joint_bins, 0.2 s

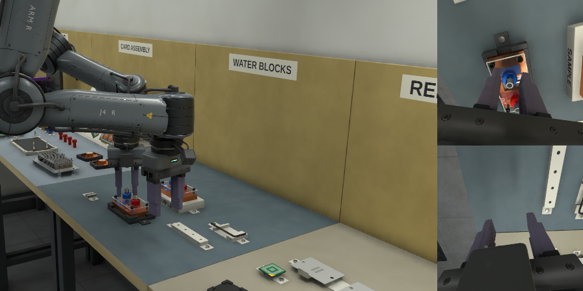R joints -22 0 12 111 -80 -86 -29, 245 -236 112, 0 0 -100, 99 14 0, 50. L joints 28 17 -74 83 -67 -55 20, 290 34 56, 0 -1 -100, 91 -42 0, 29. Torso joints 644. Base. Camera -278 -1084 505, 59 76 -25, 79 -61 3

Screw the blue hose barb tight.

128 128 128 128 128 128 128 137 108 125 157 128 128 110 196 80 128 128 128 128
